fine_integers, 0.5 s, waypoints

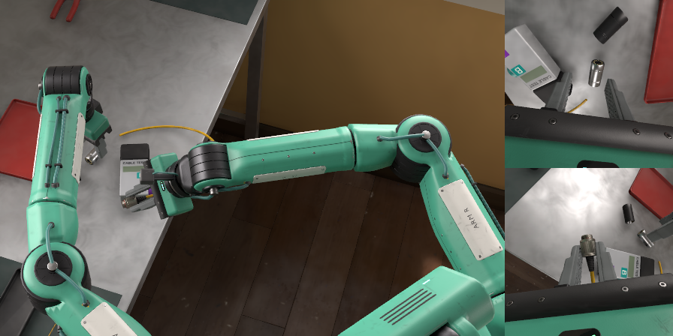R 619 272 103, 33 62 -71, 89 4 45, 19. L 795 322 74, 6 -9 -99, 81 59 0, 46. Camera -179 367 1345, 53 -22 -82, -33 -94 4
61860,27166,10285,-17535,-21553,-11186,1939,79464,32210,7429,13780,27130,-829,4576

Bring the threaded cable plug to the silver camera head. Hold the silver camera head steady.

61830,27180,10303,-17529,-21552,-11184,32,81324,32057,2413,13159,27364,-724,4576
